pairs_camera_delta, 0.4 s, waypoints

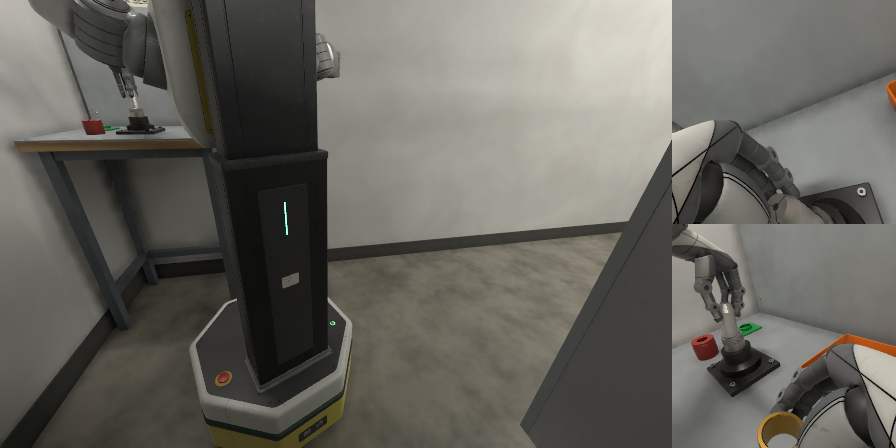R -507 -431 1009, -51 85 -13, -69 -32 65, 33, tips 15 27 134, 26 75 135, 7 77 135, -11 47 60. L -773 -491 1013, 7 95 32, 53 24 -81, 23, tips 15 -31 134, 26 -70 136, 6 -71 136, -11 -64 131. Base. Camera 1022, 1 -90 -43

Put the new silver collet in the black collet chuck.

R: position x=+0 y=+0 z=-1 grip=-15 thumb thumb_x=+2 thumb_y=+36 thumb_z=-14 index index_x=-2 index_y=-16 index_z=-5 middle middle_x=-2 middle_y=-20 middle_z=-8 ring ring_x=+0 ring_y=+0 ring_z=+0 | L: position x=+1 y=+5 z=+0 rotation rx=+5.4 ry=-1.6 rz=+3.4 grip=-15 thumb thumb_x=+3 thumb_y=-29 thumb_z=-11 index index_x=-3 index_y=+19 index_z=-7 middle middle_x=+0 middle_y=+11 middle_z=-5 | base forward=+0 left=+0 turn_left=+0.0
